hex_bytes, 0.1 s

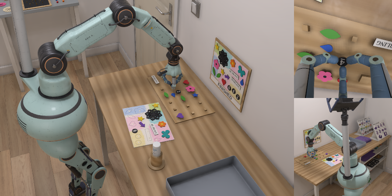R 134 1130 1434, 1 100 1, -6 -1 100, 22, tips 0 -21 132, 16 9 132, -16 9 132. Base. Camera 1968, -1 65 76, 100 1 0

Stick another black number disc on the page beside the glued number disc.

8986F77DF7FD7F7815DD6800800800800800800800800800800800800
